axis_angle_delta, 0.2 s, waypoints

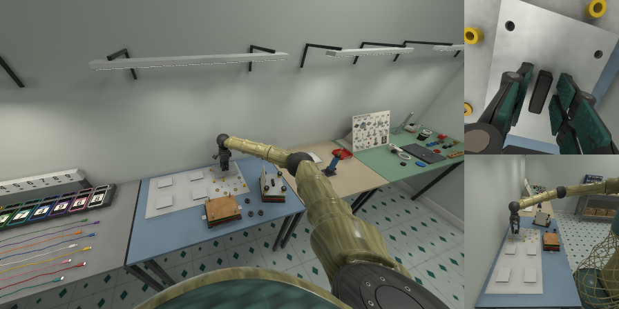R 916 -234 48, 0 0 -100, 100 -2 0, 32. Base. Camera 131 -28 830, 73 -25 -64, -32 -95 0

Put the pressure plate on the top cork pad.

position: 0.0 -0.1 -0.2; rotation: -0.54 -0.84 -0.10 0.1
base: 0.0 0.0 0.0
